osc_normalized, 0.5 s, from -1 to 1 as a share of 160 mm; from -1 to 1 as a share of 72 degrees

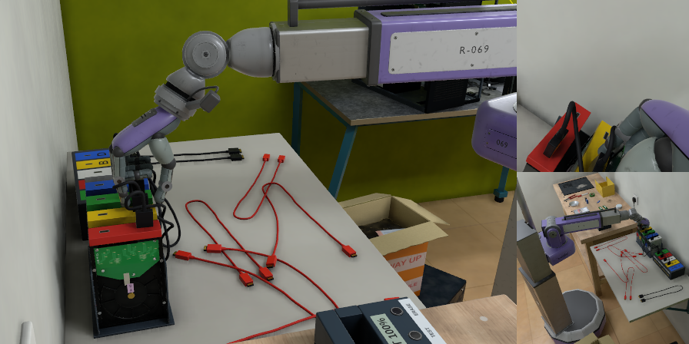R 694 -268 185, 5 15 -99, 95 -30 0, 16, tips 15 23 122, 15 72 123, 6 36 84, -9 32 80, -18 33 70. Base. Camera 1005 475 604, -52 -74 -43, -82 57 2

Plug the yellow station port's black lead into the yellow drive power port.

[-0.003, -0.025, 0.215, 0.000, 0.000, 0.000, 0.60, 0.000, 0.000, 0.000, 0.000, 0.000, 0.000, -0.001, -0.001, 0.009, 0.001, 0.002, -0.009, 0.000, 0.000, 0.007, 0.000, 0.000, 0.000]
